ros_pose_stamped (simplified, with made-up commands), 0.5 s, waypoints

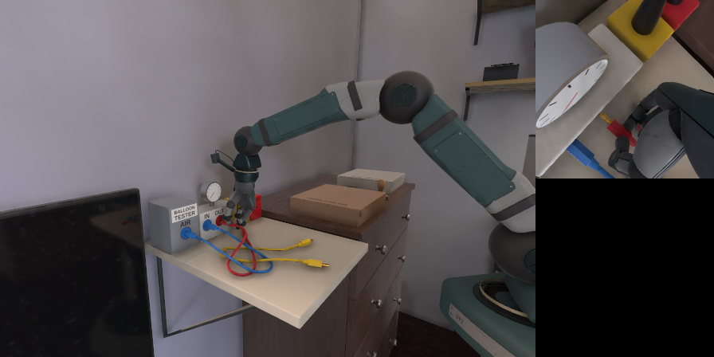R 566 -339 31, 49 37 -79, -52 -59 -61, 1, tips 18 35 105, 19 57 107, 7 45 63. Base. Camera 586 353 298, -17 -97 -19, -98 17 0
pose: {position: {x: 0.5658, y: -0.3390, z: 0.0310}, orientation: {x: -0.877, y: 0.352, z: -0.168, w: 0.281}}
gripper: {position: 0.0008}
thumb: {thumb_x: 0.0177, thumb_y: 0.0353, thumb_z: 0.1051}
index: {index_x: 0.0185, index_y: 0.0572, index_z: 0.1072}
middle: {middle_x: 0.0068, middle_y: 0.0450, middle_z: 0.0625}
base: {forward: 0.0000, left: 0.0000, turn_left: 0.000}

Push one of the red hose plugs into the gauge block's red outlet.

pose: {position: {x: 0.5712, y: -0.3440, z: 0.0310}, orientation: {x: -0.875, y: 0.356, z: -0.169, w: 0.281}}
gripper: {position: 0.0000}
thumb: {thumb_x: 0.0197, thumb_y: 0.0505, thumb_z: 0.0969}
index: {index_x: 0.0215, index_y: 0.0431, index_z: 0.0984}
middle: {middle_x: 0.0068, middle_y: 0.0450, middle_z: 0.0624}
